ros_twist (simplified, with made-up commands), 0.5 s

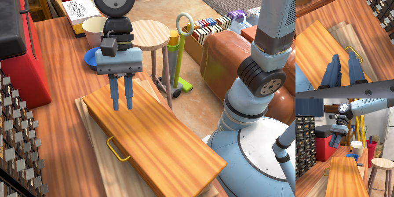R 216 594 282, -46 29 -84, 49 87 3, 20. Camera -71 746 671, 51 -40 -76, -61 -80 1

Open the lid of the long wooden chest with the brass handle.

twist: {linear: {x: -0.020, y: 0.039, z: -0.082}, angular: {x: -0.04, y: -0.56, z: 0.41}}
gripper: {position: 0.020}
